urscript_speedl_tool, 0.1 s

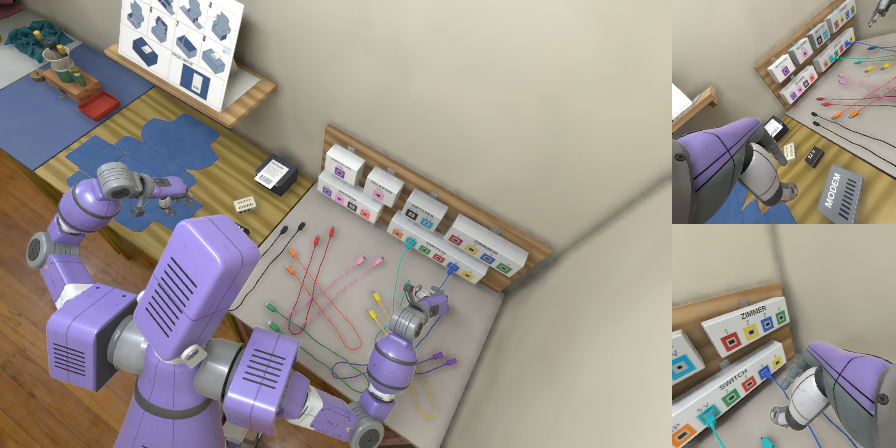R 382 1067 420, 3 70 71, 100 0 -4, 16, tips 15 25 124, 15 69 125, 6 44 74, -10 40 66. L -350 988 607, 1 100 0, -77 1 -64, 15, tips 15 -25 124, 15 -68 125, 6 -43 75, -10 -40 67. Base. Camera 1251, 9 86 50, 99 -10 0

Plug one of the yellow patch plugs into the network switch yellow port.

speedl(in_tool([-0.055, -0.105, 0.010, 0.49, -0.15, -0.48]), a=5) # right
rq_move(213) # right
set_thumb([0.000, 0.000, 0.000]) # right
set_index([0.000, 0.000, 0.000]) # right
set_middle([0.000, 0.000, 0.000]) # right
set_ring([0.000, 0.000, 0.000]) # right
speedl(in_tool([0.000, 0.000, 0.000, 0.00, 0.00, 0.00]), a=5) # left
rq_move(213) # left
set_thumb([0.000, 0.000, 0.000]) # left
set_index([0.000, 0.000, 0.000]) # left
set_middle([0.000, 0.000, 0.000]) # left
set_ring([0.000, 0.000, 0.000]) # left
set_base([0.000, 0.000, 0.00])
